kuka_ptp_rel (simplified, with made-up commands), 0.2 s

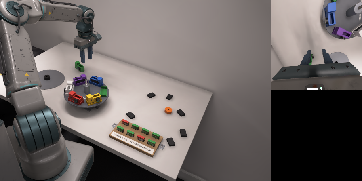R joints -47 52 -66 88 49 73 85, 614 82 136, -1 0 -100, -94 34 1, 39. Torso joints 486. Camera -363 -355 759, 78 14 -61, 23 -97 8

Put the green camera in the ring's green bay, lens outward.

PTP_REL {A1 2.24, A2 5.27, A3 1.54, A4 -9.51, A5 2.89, A6 2.72, A7 7.82}
